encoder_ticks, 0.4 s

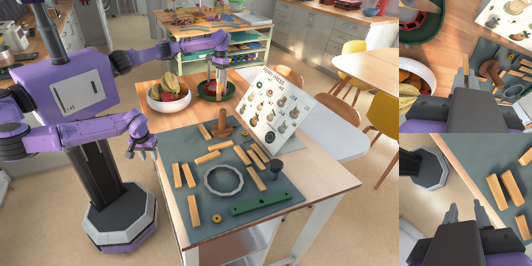R joints 95 14 79 89 -55 -86 -27, 465 52 1006, -4 16 -99, 83 56 5, 38. L joints 130 97 67 81 -42 -128 103, 394 623 1111, 10 -14 -99, 94 -31 14, 11. Torso joints 827. Base. Camera 1057 -307 1674, -51 58 -64, 76 65 -1
3131,2212,2947,3065,1428,1071,1746,38,3525,3152,2811,2973,1567,596,3224,11,827,0,0,2048

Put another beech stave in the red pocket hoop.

3134,2209,2947,3067,1432,1067,1746,38,3527,3163,2819,2980,1572,581,3238,0,827,47,3,2141
